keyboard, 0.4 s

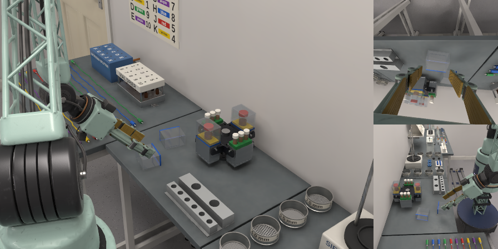R -143 830 1171, 65 70 30, -42 1 91, 88. Camera 913, 0 54 84, 100 -1 0

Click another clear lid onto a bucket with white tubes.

> f6 w1 q1
